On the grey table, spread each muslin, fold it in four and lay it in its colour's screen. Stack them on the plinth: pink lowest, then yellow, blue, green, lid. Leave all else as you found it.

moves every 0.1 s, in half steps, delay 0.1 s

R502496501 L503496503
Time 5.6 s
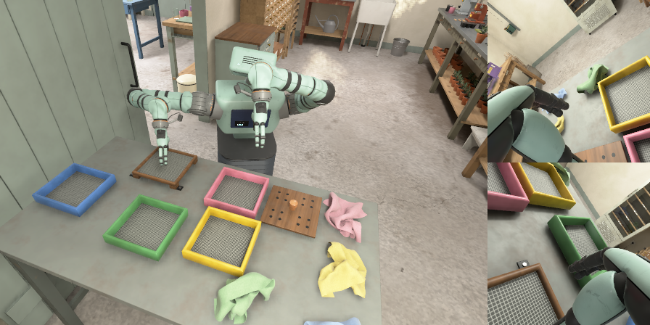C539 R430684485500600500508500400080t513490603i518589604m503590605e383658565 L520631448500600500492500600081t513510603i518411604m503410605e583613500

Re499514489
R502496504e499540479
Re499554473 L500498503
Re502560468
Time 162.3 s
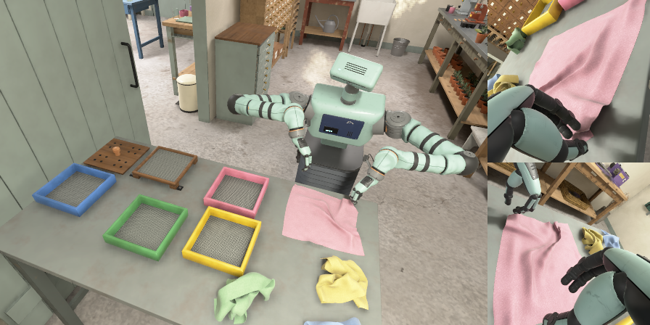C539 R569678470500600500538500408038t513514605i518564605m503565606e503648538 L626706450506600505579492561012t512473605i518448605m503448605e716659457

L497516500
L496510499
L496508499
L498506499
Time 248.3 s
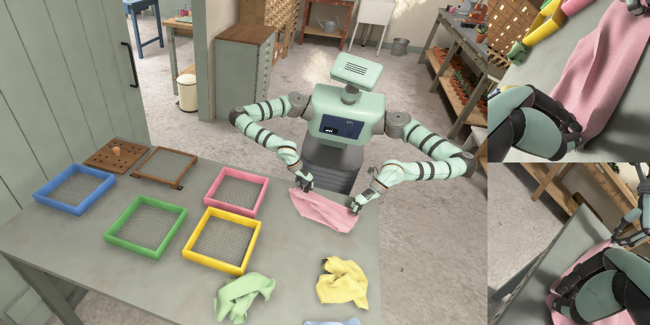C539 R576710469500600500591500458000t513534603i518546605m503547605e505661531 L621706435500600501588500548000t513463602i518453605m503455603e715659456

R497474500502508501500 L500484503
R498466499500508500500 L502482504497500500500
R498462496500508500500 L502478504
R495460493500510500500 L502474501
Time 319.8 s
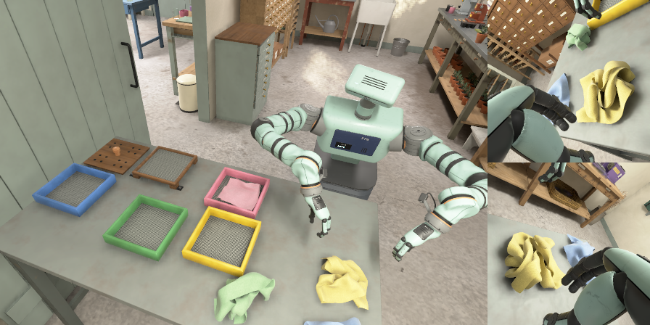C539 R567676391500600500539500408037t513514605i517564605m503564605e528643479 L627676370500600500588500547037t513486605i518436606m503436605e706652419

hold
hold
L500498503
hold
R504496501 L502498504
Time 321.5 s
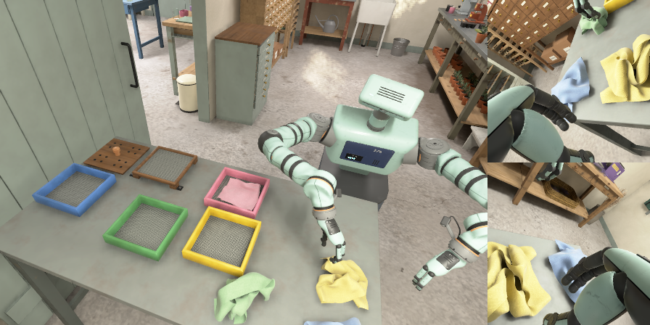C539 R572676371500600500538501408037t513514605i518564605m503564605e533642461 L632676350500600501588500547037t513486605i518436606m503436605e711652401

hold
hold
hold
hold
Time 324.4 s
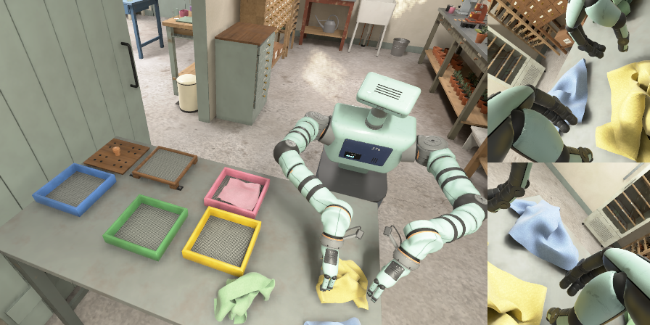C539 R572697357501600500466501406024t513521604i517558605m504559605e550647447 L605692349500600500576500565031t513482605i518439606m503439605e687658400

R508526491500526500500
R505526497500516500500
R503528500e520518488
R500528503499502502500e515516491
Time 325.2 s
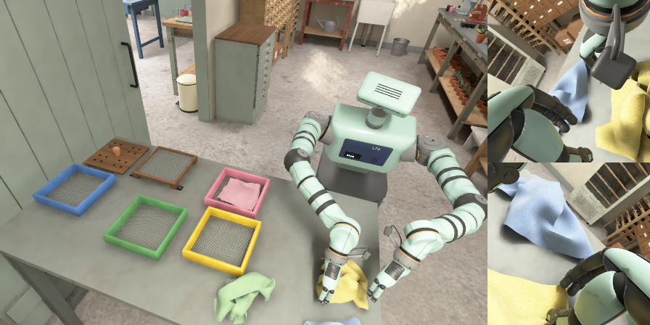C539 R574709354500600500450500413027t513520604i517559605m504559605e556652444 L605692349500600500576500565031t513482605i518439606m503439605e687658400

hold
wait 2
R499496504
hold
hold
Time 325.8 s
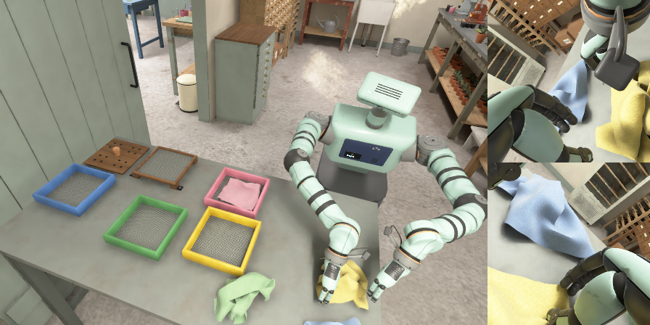C539 R573709354500600500451500413027t513520604i517559605m504559605e556652444 L605692349500600500576500565031t513482605i518439606m503439605e687658400

hold
R502498504
R502500504
R500504503
R500506503
R501504506
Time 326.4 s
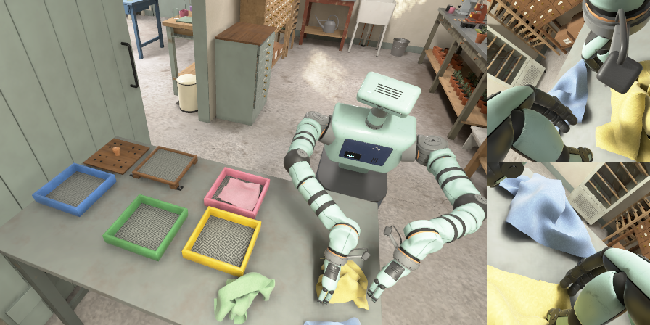C539 R573710354500600500451500413027t513520604i517559605m504559605e556652444 L605692349500600500576500565031t513482605i518439606m503439605e687658400

R501502506
R500500503
R500500503
Ri500499500
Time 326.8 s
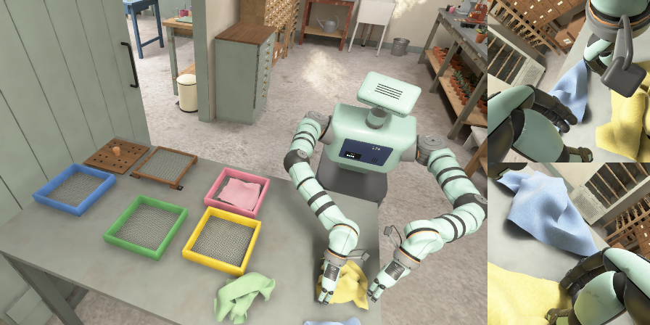C539 R573710354500600500451500413026t513520604i517559605m504559605e556653444 L605692349500600500576500565031t513482605i518439606m503439605e687658400

Rt500499501
Rt500501500i500498500m500498500
Rt500504500i500496500m500496500
R500502503t500505500i500496500
Ri500496500m500496500
Rt500504500i500496500m500496500
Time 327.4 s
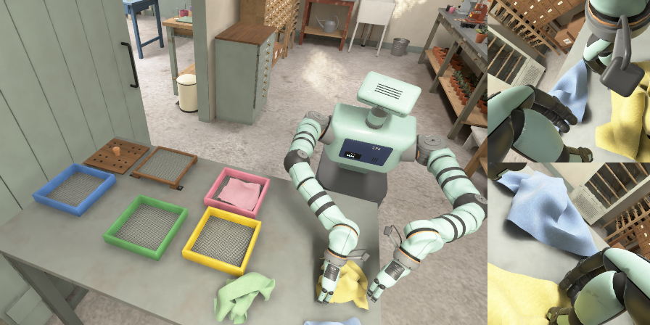C539 R573710354500600500451500413020t512523604i517556605m504555605e556653444 L605692349500600500576500565031t513482605i518439606m503439605e687658400

Rt500502500i500498500m500499500
Rt501505499i500497500m500499500
Rt501511497i500494498m500497499
Rt501514496i500492498m500496499
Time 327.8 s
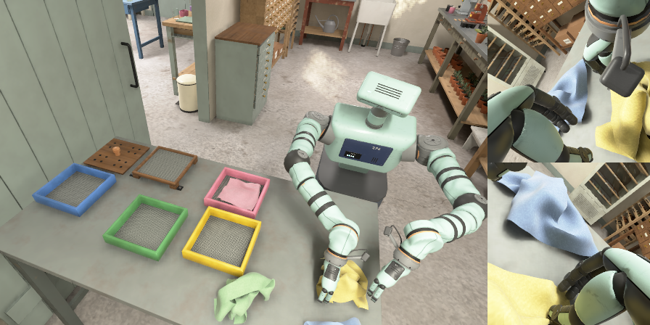C539 R573710354500600500451500413015t513525604i517553605m504553605e556653444 L605692349500600500576500565031t513482605i518439606m503439605e687658400

Ri500493498m500496499
R501500506t501507498i500495499
R501500506i500497499m500498500
hold
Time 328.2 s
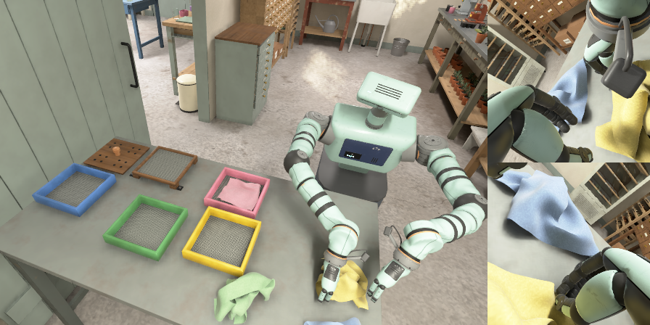C539 R573711354500600500451500413000t514537601i518546603m504548604e556653444 L605692349500600500576500565031t513482605i518439606m503439605e687658400

hold
Rt500503499i500497499m500499500
Rm500499500
hold
Rt501504499m500499500
Ri499497499
Rm500499500
Ri500496499m500499500
Ri500496499
hold
Rt501504499m500499500
Ri500496499
R502496504
R502490504t501505498i500495499m500499500
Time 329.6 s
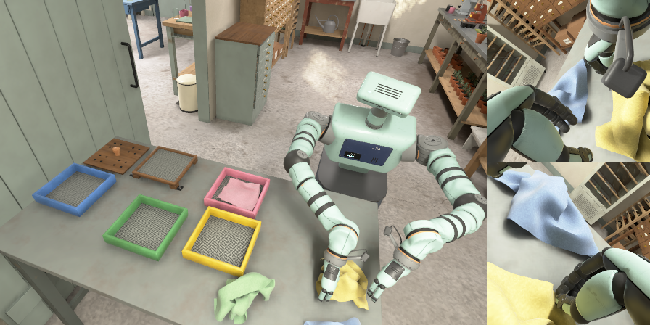C539 R573711355500600500451500413000t513538602i518545604m504545603e556653444 L605692349500600500576500565031t513482605i518439606m503439605e687658400

R500484503500498500500
R499480504t501505498m500499500
R501480506i499494498m500499500
Rt500497503i500498501m500498502
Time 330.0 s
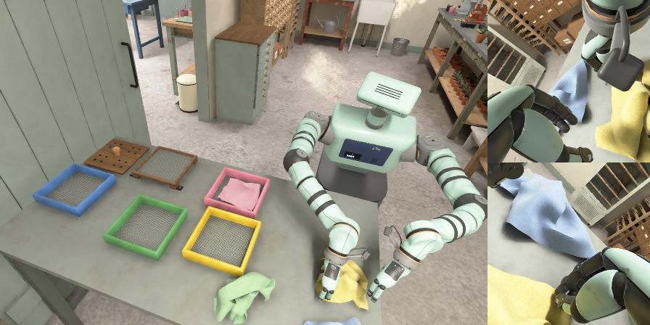C539 R573708355500600500451500413000t513538602i518545604m504545604e556652444 L605692349500600500576500565031t513482605i518439606m503439605e687658400

R500492503
Rt500499502i500497500m500497501
Rt500493501i500505500m500506500
R501496506t500488500i500511500m500511500
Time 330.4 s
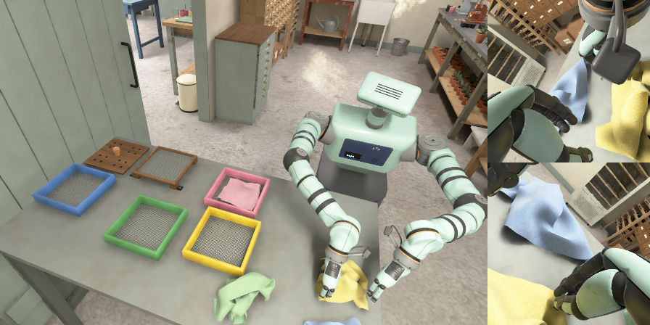C539 R574707355500600500451500413000t513535605i518544606m504543605e556651444 L605692349500600500576500565031t513482605i518439606m503439605e687658400

R501492508500498500500t500483500i500517500m500516500
R501490508t500481500i500519500m500516500
R502488510500498500500m500514500
R502488510500498500500
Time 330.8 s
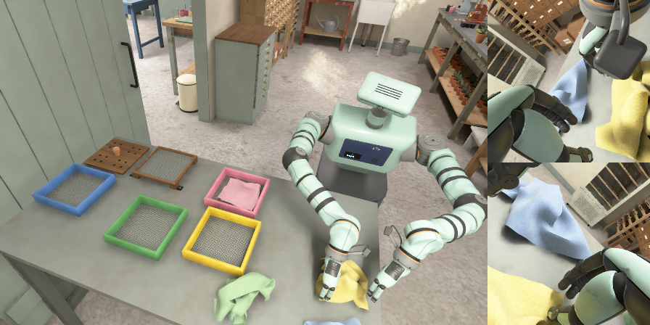C539 R574706356500600500452500412031t513517605i518562606m504560605e554650445 L605692349500600500576500565031t513482605i518439606m503439605e687658400

R502488510500496500500m500505500
R501490508
R499492507
hold
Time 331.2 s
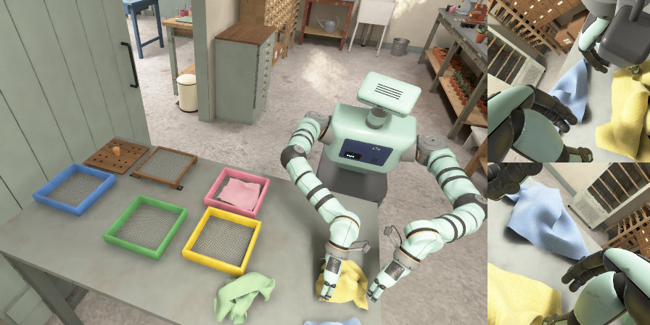C539 R574704357500600500454500411042t513512605i518567605m504566605e553649446 L605692349500600500576500565031t513482605i518439606m503439605e687658400

hold
hold
R505510509497500500500t500502500
R507522516496500502500t500507500i499497500m500498500
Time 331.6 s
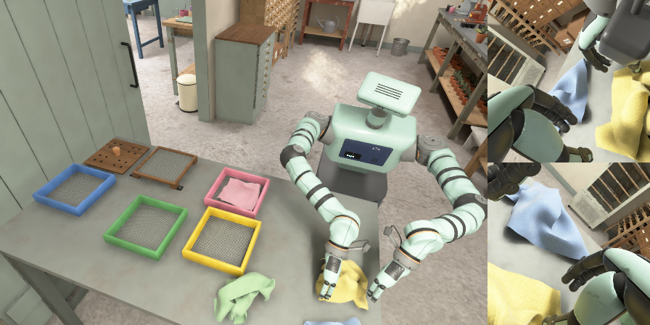C539 R574704357500600500454500411042t513512605i518567605m503567605e553649446 L605692349500600500576500565031t513482605i518439606m503439605e687658400

R506516512t500503500i500498500
Rt500505500i500497500
R500496503t500499500m500498500
hold
hold
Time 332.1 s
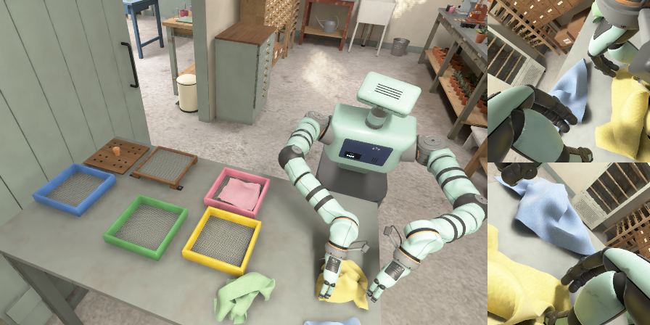C539 R575708359499600498454498411035t513515605i518564605m504564605e551650446 L605692349500600500576500565031t513482605i518439606m503439605e687658400

R500498503
R500500503
R500504503
R500506503
R500506503497500500500
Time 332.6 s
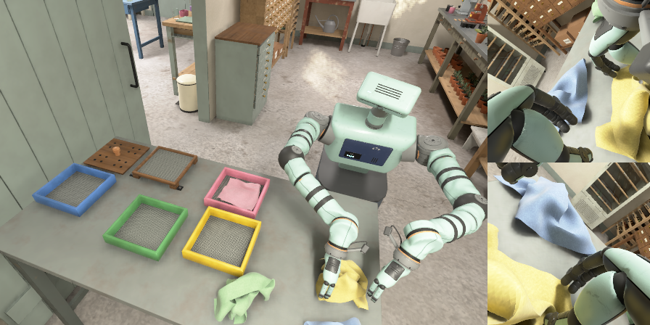C539 R575709359499600499454498411036t512515605i518564605m504563605e551651446 L605692349500600500576500565031t513482605i518439606m503439605e687658400

R500506503
R499504504
R500502503
hold
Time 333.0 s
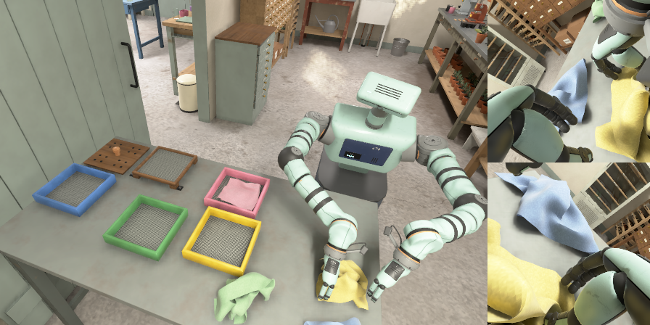C539 R575710359499600497454497411036t513515605i518564605m504563605e551651446 L605692349500600500576500565031t513482605i518439606m503439605e687658400

hold
R500502503t500503500i500497500m500497500
R500504503t500506500i500495500m500495500
Ri500495500m500495500
R500506503i500495500m500495500
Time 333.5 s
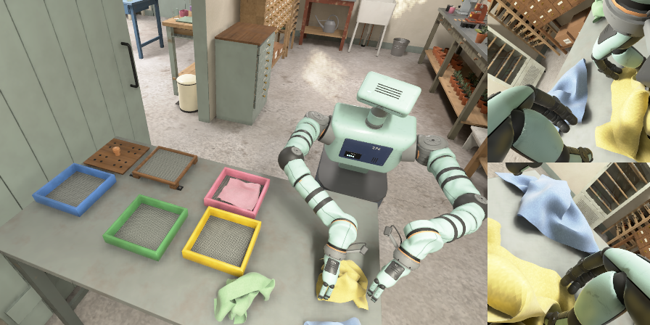C539 R575710359499600498454497411033t512516605i518561605m504561605e551652446 L605692349500600500576500565031t513482605i518439606m503439605e687658400

Rt500506500i500494500m500495500
Rm500495500
Rt501507500
Rt501507498i500496499
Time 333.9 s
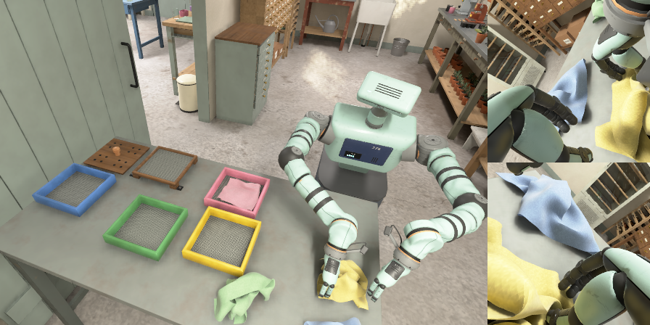C539 R575710359499600498454498411022t512520605i518554606m504555605e551652446 L605692349500600500576500565031t513482605i518439606m503439605e687658400

R499506502t501512497i499493498m500497499
Rt502515496i499491497m500495498
hold
hold
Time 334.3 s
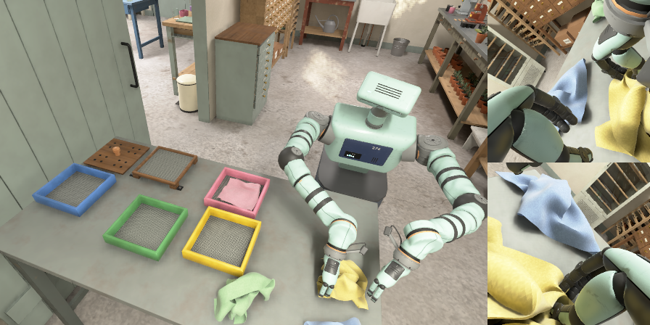C539 R575711359499600498454497411008t513529603i517549604m504551604e551652446 L605692349500600500576500565031t513482605i518439606m503439605e687658400

Rt500502500i500498500
Rt500503499i500497499
Rt501505498i500495499m500498500
Rt501506498m500497500
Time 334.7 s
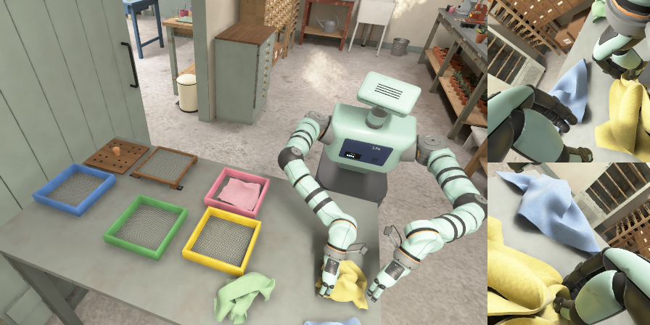C539 R575711359499600497454497411003t513533602i517547604m504550604e551652446 L605692349500600500576500565031t513482605i518439606m503439605e687658400

hold
Ri500495498
Rt501506498i500494498m500497499
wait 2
R499494504500498500500t500507498
R499482507502496501500
R499470507500494500500
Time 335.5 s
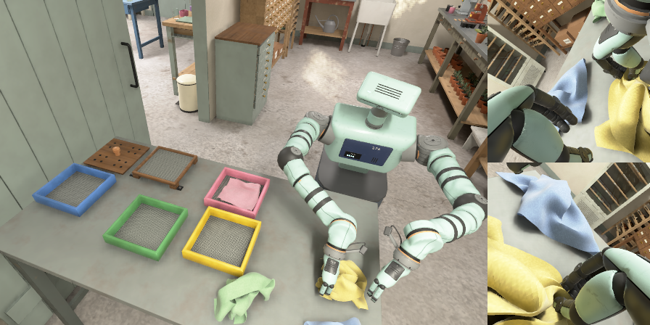C539 R575709359499600498455497411001t513533602i518546604m504548604e550651447 L605692349500600500576500565031t513482605i518439606m503439605e687658400

R498460509500492500500
R497456510499492502500
R494454511499492502500i500494498
R491450514496490502500
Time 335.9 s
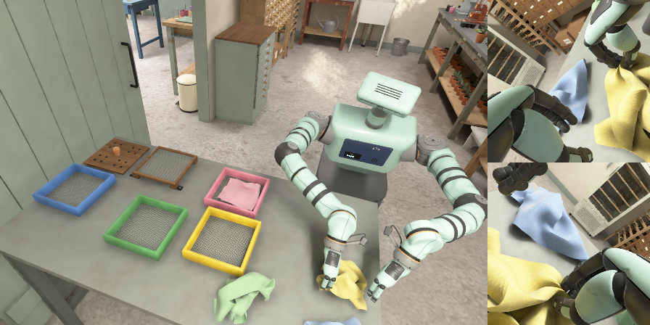C539 R574701360498600497461496408001t513534602i518546604m504548604e547647449 L605692349500600500576500565031t513482605i518439606m503439605e687657400

R489444520494486501500m500497499e474476520
R487440523493486502500e473472524
R485442521493486502500t501508497e474474525
R486440520493486502500e474482525
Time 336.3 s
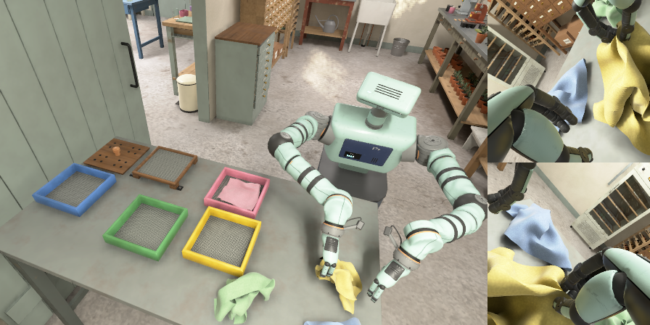C539 R571690364497600492469491405001t513533603i518546604m503547604e542642454 L605692349500600500576500565031t513482605i518439606m503439605e687658400

R485442521493486502500e477484522
R486442520493486502500i499494498
R486444520494488501500
R489454517494490501500
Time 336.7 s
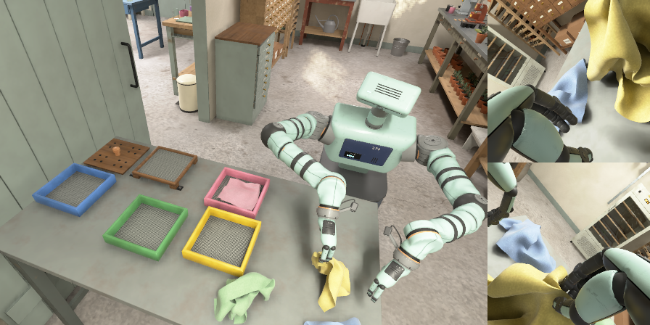C539 R568678368497599486480485403000t514533603i518546604m503547604e536636460 L605692349500600500576500565031t513482605i518439606m503439605e687657400

R494468513496492502500
R498482506
hold
hold
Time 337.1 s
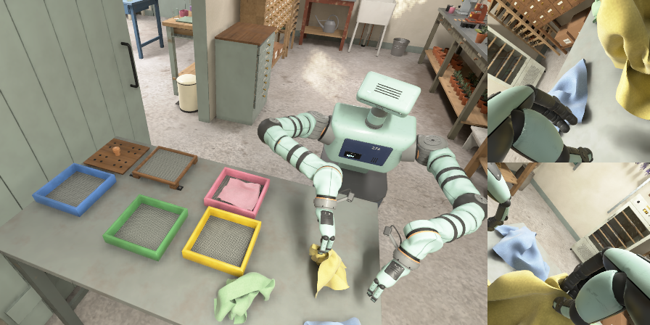C539 R567672369497599483484483403000t513533603i517546604m503547604e533634464 L605692349500600500576500565031t513482605i518439606m503439605e687658400

hold
hold
hold
hold
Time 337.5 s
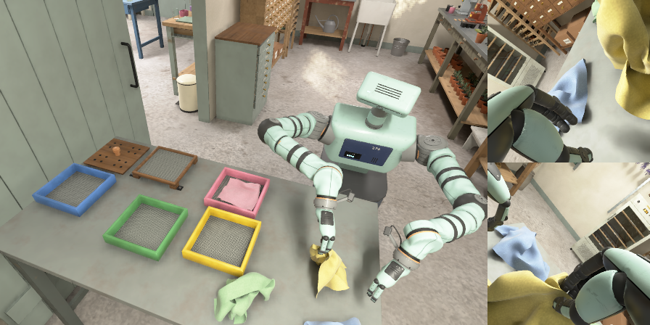C539 R567672369497599483484483403000t513533603i517546604m503547604e533634464 L604692349500600500576500565031t513482605i518439606m503439605e687658400

R503498503
hold
hold
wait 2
L509496508496502505500
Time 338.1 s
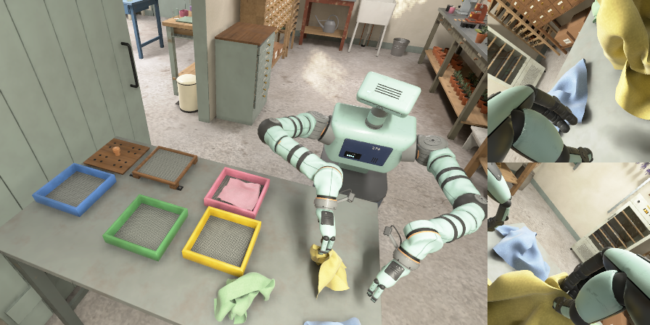C539 R567673369497599483484483403000t513533603i517546604m503547604e533634464 L605692349500600500576500565031t513482605i518439606m503439605e687658400

L519494515491506511500
L529492521488508518500
L537494525485510521500
L538494526485510521500
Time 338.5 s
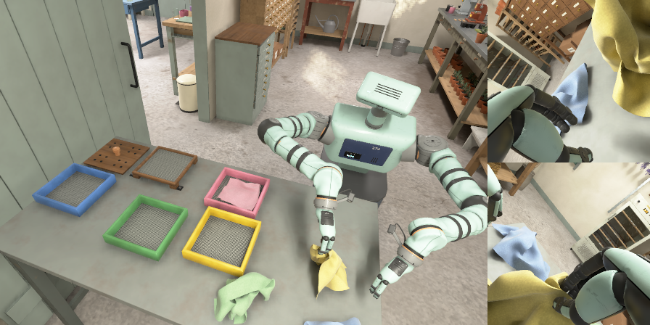C539 R567673369497599483484483403000t513533603i517546604m503547604e533634464 L609691352490599493578512561031t513482605i518439606m503439605e701661400

L535494526487510523500
L535494526487512523500
L535494526485512521500
L535494526484512523500
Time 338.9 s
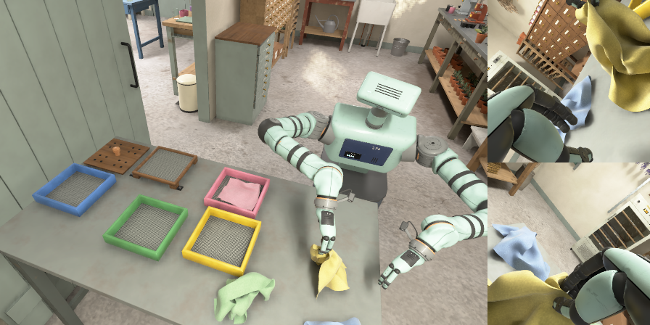C539 R567673369497599483484483403000t513533603i517546604m503547604e533634464 L615690356475595484579530554031t513482605i518439606m503439605e713665402

L534494525485510521500
L528496520489508517500
L519498515493506512500
L508498509497504507500
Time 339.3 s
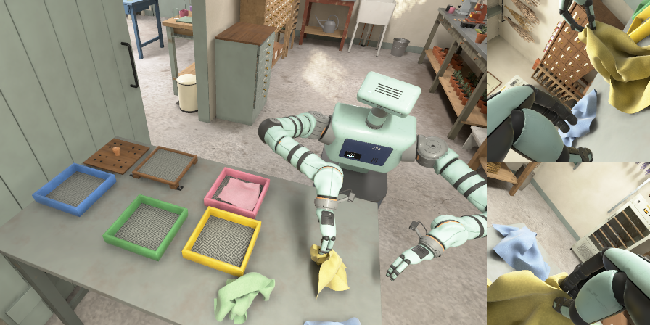C539 R567672369497599483484483403000t513533603i517546604m503547604e533634464 L622689361459588477577547544031t513482605i518439606m503439605e726670407

hold
hold
L500496503
hold
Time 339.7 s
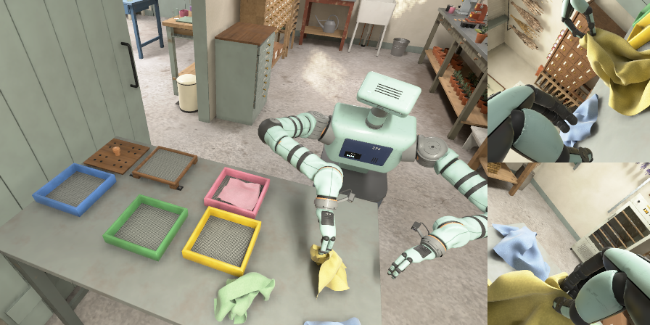C539 R567673369497599484484483403000t513533603i517546604m503547604e533634464 L623689362456586476576550542031t513482605i518439606m503439605e728671408

R501488506498500499500 L501494506502500501500
R501472511496498499500 L502490507506500505500
R502452520492496501500 L502486510511498509500
R503436525489496501500 L506484512514498511500
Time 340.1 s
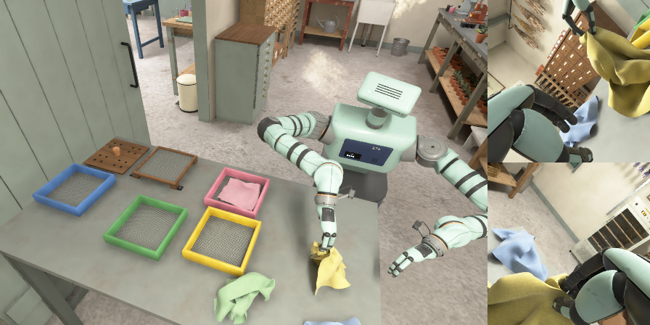C539 R567669370497598481485481403000t513533603i517546604m503547604e533633465 L623688362454586479574551543031t513482605i518439606m503439605e729671408

R504428527486494501500 L506482515516498513500
R504426527486494501500 L506480515516498513500
R504426527486494501500 L504480514516498515500
R504426527486494501500 L504482514516498515500
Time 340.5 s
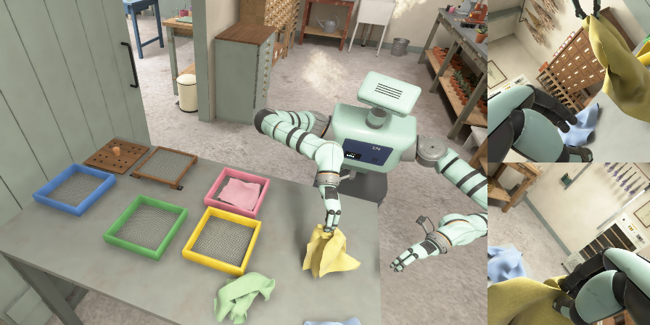C539 R568653375497596471489471405000t513533603i517546604m503547604e530629471 L624685365446583488569552551031t513482605i518439606m503439605e731670409

R504428529487494500500 L506482515517498514500
R506428531487494500500 L504482514518500512500
R507430536484496500500e493480528 L504482514521502512500
R508432540484496500500e493480531 L504482514522502510500
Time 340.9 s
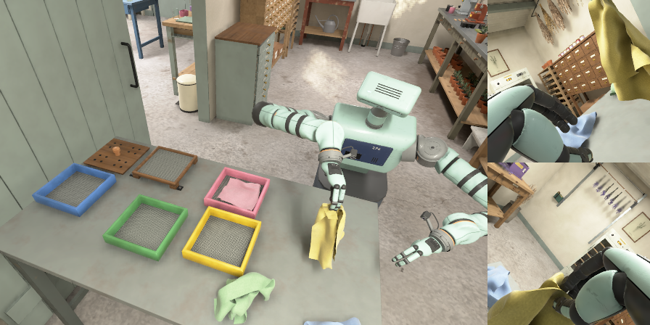C539 R569636382498591459494459409000t513533603i517546604m503547604e527623479 L625681369437577501563551559031t513482605i518439606m503439605e734670411

R510432542486494501500e493482531 L503484515524502509500
R510434542487494500500e493488528 L501486514524504509500
R510434542486494499500 L501484514524504512500
R510436542484494500500 L501484514524502512500
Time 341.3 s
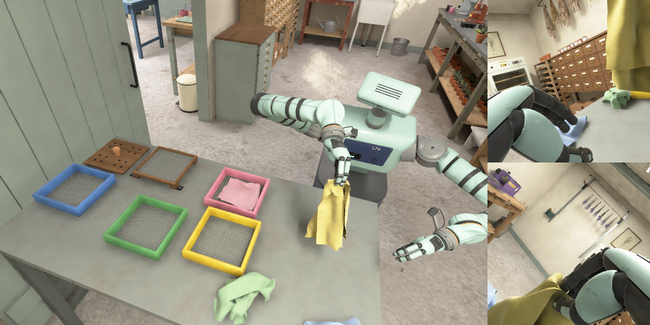C539 R571623390499587450497450413000t513533603i517546604m503547604e526620485 L625678371432572514561544566031t513482605i518439606m503439605e735669411

R508440538487494500500 L503484513521502509500
R506456531492496501500 L501490511515502507500
R505472519494498501500 L501494508507502503500
hold
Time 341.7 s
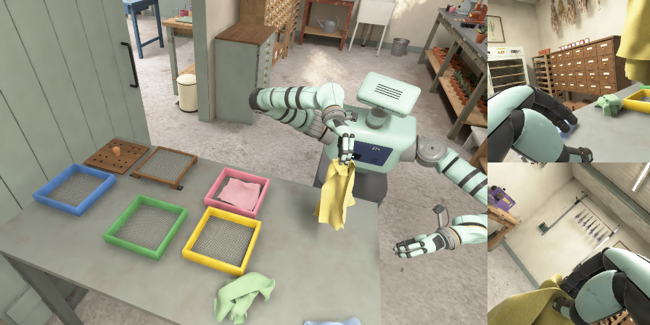C539 R573613396501582443501443418000t513533603i517546604m503547604e525618490 L626676374428565525559539571031t513482605i518439606m503439605e736670412

hold
L499496502
hold
R500496503
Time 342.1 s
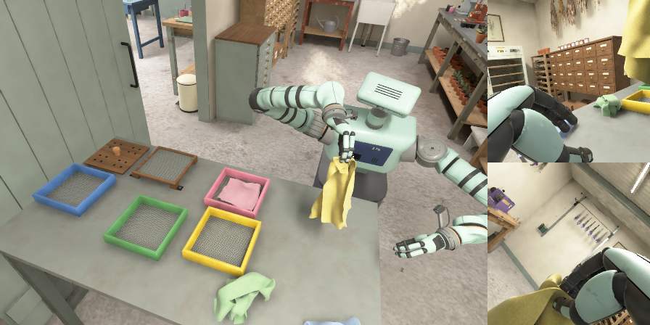C539 R573612396501582443501443418000t513533603i517546604m503547604e525618491 L626676374428565525559538571031t513482605i518439606m503439605e736670412

hold
hold
hold
hold
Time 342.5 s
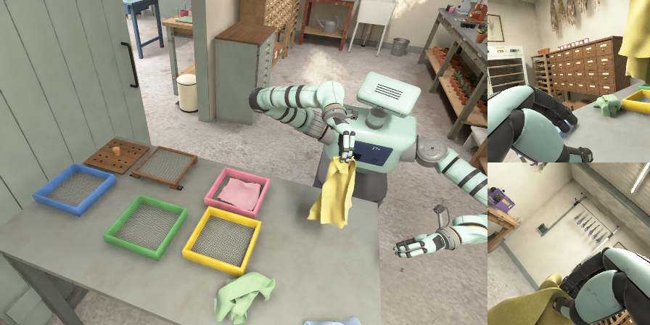C539 R573612397501582443501443418000t513533603i517546604m503547604e525618491 L626676374428565525559538571031t513482605i518439606m503439605e736670412

hold
hold
hold
hold
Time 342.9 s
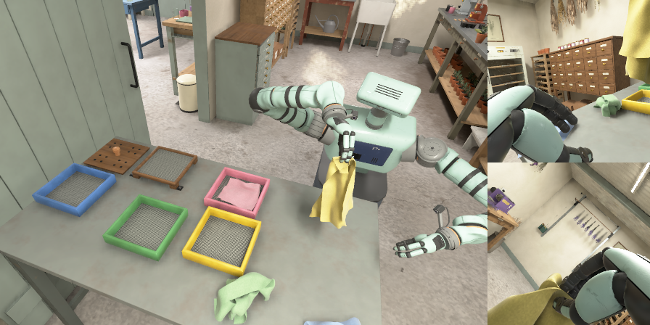C539 R573612396501582443501443418000t513533603i517546604m503547604e525618491 L626676374428565525559538571031t513482605i518439606m503439605e736670412

hold
hold
hold
hold
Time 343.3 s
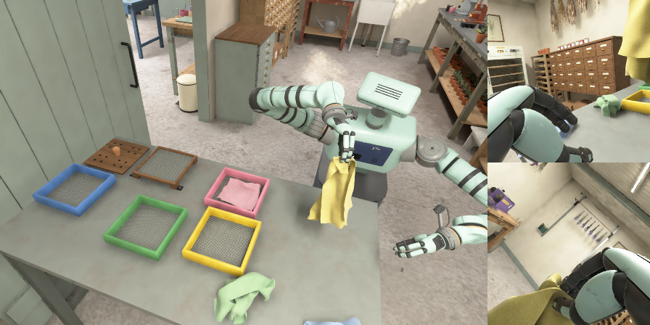C539 R573612396501582443501443418000t513533603i517546604m503547604e525618491 L626676374428565525559538571031t513482605i518439606m503439605e736670412

hold
hold
hold
hold
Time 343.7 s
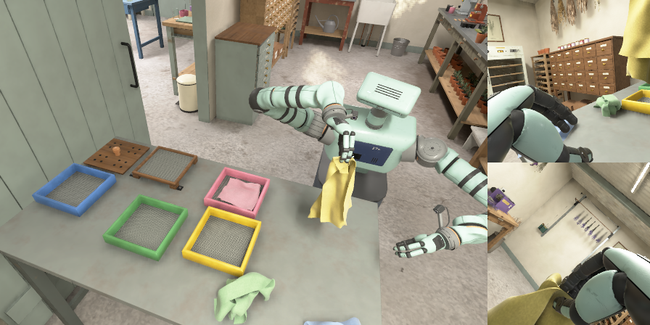C539 R573612396501582443501443418000t513533603i517546604m503547604e525618491 L626676374428565525559538571031t513482605i518439606m503439605e736670412

hold
hold
hold
hold
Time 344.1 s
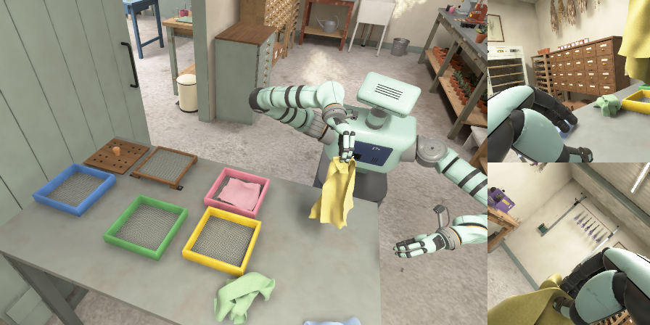C539 R573612396501582443501443418000t513533603i517546604m503547604e525618491 L626676374428565525559538571031t513482605i518439606m503439605e736670412

hold
hold
hold
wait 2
R500500503502492501500 L502496507504498501500
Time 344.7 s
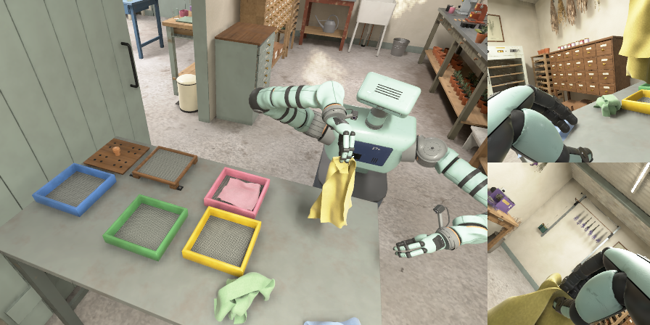C539 R573612396501582443501443418000t513533603i517546604m503547604e525618491 L626676374428565525559538571031t513482605i518439606m503439605e736670412

R501504506504484501500 L504496514506496502500
R501506508507476503500 L503496518507494501500
R501508508509470505500 L505496522508494499500
R501510508510468503500 L507496523510494500500
